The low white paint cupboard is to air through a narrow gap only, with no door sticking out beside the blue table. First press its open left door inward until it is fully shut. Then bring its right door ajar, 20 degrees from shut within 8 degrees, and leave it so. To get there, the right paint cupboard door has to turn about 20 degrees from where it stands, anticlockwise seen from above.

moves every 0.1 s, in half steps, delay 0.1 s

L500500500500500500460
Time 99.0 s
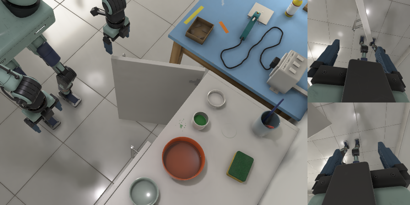C566 R421746344500600500440500420094e363646366 L479746426500600500440500420094e438644472

L514502499500502500500
L537504499498504500460
L570512501496510499460
L602520506490518500463
L625532513485526499500
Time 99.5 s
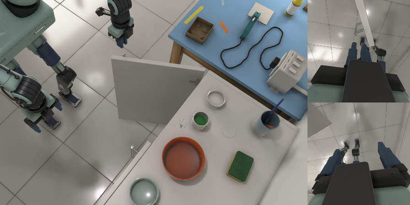C566 R421746344500600500440500420094e363646366 L485747426500600499438499422000e440646471

L634542518484532500500
L633556521481536498500
L630568517481536498500
L615580500483532498500
L598586478487524497500
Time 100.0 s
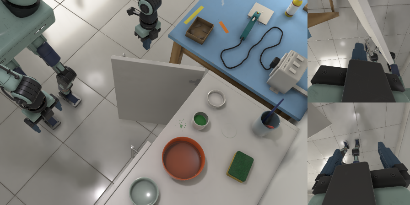C566 R421746344500600500440500420094e363646366 L510756429498599488422491438000e454661472

L567576453491516498500
L538556437
L513532427493502498500
L497514420491494496500
L492506416486488493500
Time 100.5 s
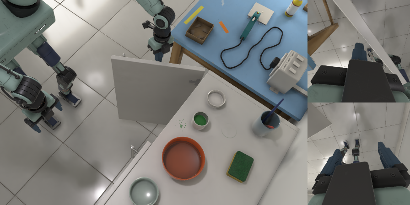C566 R421746344500600500440500420094e363646366 L521768420498598482417488446000e462682466

L494502409482482492500
R512506497500500498500 L498500400477482489500
R527512493497500495494 L504500400476480487500
R551522491491500490500 L511500404475480483500
R575530486488500484490 L520500405476478479500
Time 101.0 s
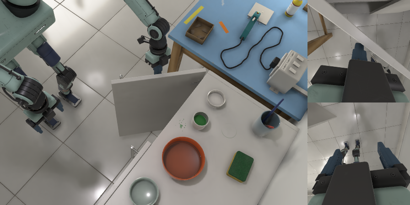C566 R423747343502600499440500420088e364646366 L521769402507595470423486438000e461683460

R594540481485500481500 L528500406477478475500
R608544478484500477495 L533498409479478472500
R616548478482500476500 L537500417481480472500
R620548477482500476495 L541498426483480471500
R622548476479500474500 L541500434485482471500
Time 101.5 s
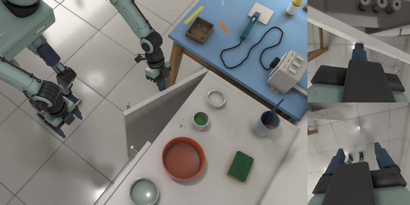C566 R443755339515598489440500420072e375653366 L527769384528587459430489429000e459685452

R622548476479500474495 L541498442487484470500
R622548476481500474500 L538500452489484474500
R622548476481498474496 L536500460492486475500
R616544478482498476500 L531500468495488479500
R606540480482500478500 L528500472497490480500
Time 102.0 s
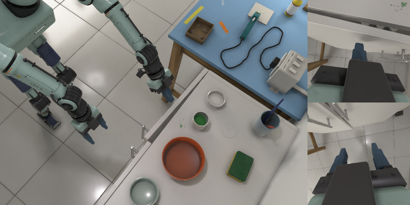C566 R466765335531592477440500420064e390665368 L535769374547577457437496422000e456690443

R589534484485500481500 L523498478499492486500
R569526487488500484500 L518498481500494490500
R547516490 L512498489499496494500
hold
R512504497
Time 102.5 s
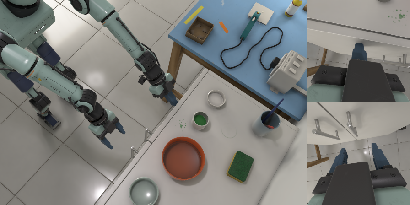C566 R482771333541586470440500420064e400678372 L539769371556572459441500419000e453694437

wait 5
R500502498
hold
hold
hold
R504504499500500498495 L501500496500500500500
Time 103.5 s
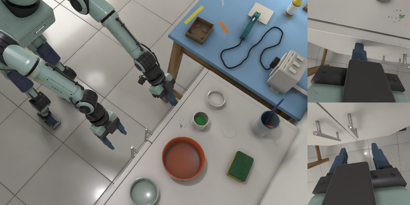C566 R482771332541586470440500420064e400679372 L539769371556572459441500419000e453694436

R515510494497500497500 L489498507503500505500
R528516489494500493492 L475494523509500510540
R546526478491500490500 L454484548515502519540
R561532471488500484495 L443470570521502526540
R567538463487500482500 L442456580522502530540
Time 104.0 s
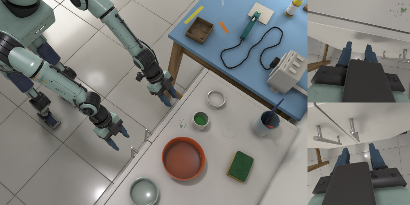C566 R487774330544583467440500420047e402683373 L535768375551577463441500419046e452689437

R569538460488500484500 L446448581522500530540
R557532463490500486500 L460452572518500524520
R542524471491500490500 L473460556513500519500
R526514481 L484474535
R514506490497500497497
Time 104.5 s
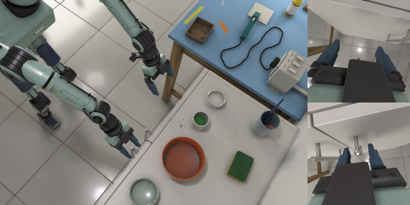C566 R498780323552576461440500420047e406702374 L526759388537589473441500419094e451673445

hold
R501500498500500498460
R500500500500500498460
R500500500500500500484
R500500500500500500500
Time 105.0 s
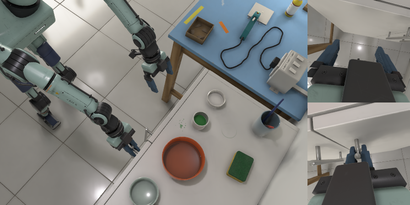C566 R500781323553575461440500420016e406706374 L525758390536589473441500420094e451672447

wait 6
R491500506500496502500
R479500514503492503500
R462500522503486505500
R448500529506482509500
R431502536507476513500
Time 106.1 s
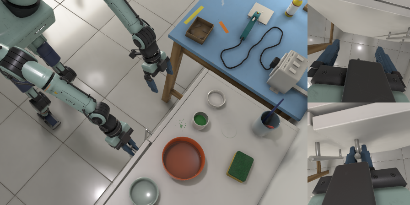C566 R497781324553576463443500418016e406701373 L525758390536590473441500420094e451672447

R419502540508474515500
R411502538508472517500
R410502537508470517500
R415502531508472515500
R426502524505476513500
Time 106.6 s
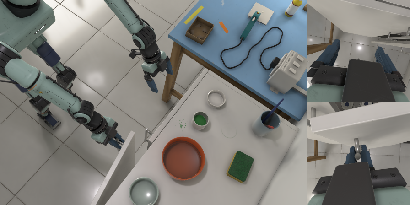C566 R482781332552582476459500409016e398685366 L525758390536589473441500420094e451672447

R442500516504482509500
R457500511504486507500
R475500506
hold
hold
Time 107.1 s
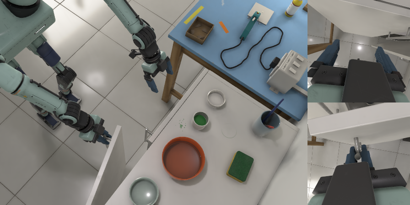C566 R471781335549586485471500404016e391679360 L525758390536589473441500420094e451672447

R498500500500500502500
hold
hold
hold
R500500498500500500534
hold
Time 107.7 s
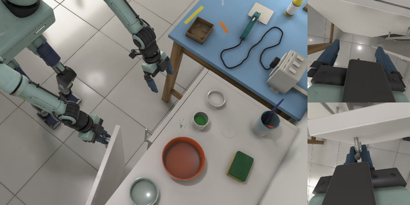C566 R470781335548587486471500404017e390679360 L525758390536589473441500420094e451672447

hold
hold
R493494504500500502509
R475484508502500508500
R454466515503500514516
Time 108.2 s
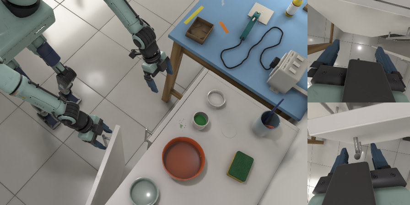C566 R470781335548587486471500404059e390679359 L525758390536589473441500420094e451672447

R433444521507500519500
R424426525508500523513e443426493
R422414525508500525500
R432418523507500521506
R447430517506500517500
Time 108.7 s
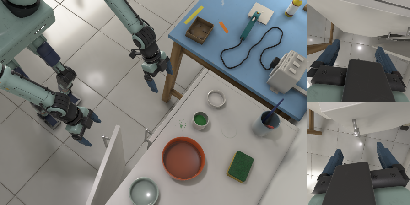C566 R457769339536593489471500404094e382667359 L525757390536589473441500420094e451672447

R464450513505500511500
hold
R490488502501500504500
hold
hold
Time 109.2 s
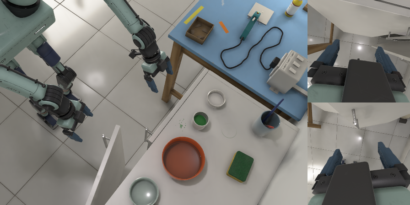C566 R451761341530595491471500404094e375660359 L525758390536589473441500420094e451672447

hold
hold
hold
hold
hold
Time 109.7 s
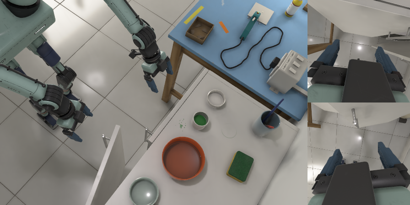C566 R451761341530595491471500404094e375659360 L525758390536589473441500420094e451671447

hold
hold
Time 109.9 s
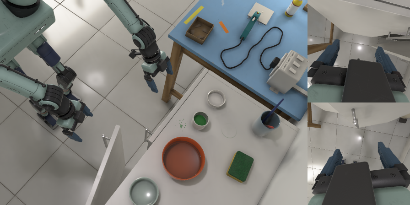C566 R451761341530595491471500404094e375660360 L525758390536589473441500420094e451671447

hold
hold
hold
hold
hold
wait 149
done
